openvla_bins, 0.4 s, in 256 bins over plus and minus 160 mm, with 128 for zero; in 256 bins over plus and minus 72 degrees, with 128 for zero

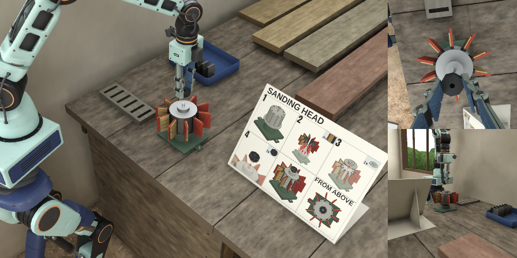R -30 -130 1438, -5 73 68, 59 -53 61, 36. Base. Camera 1105, 3 -74 -68

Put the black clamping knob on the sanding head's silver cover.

126 134 142 129 120 120 48 128 128 128
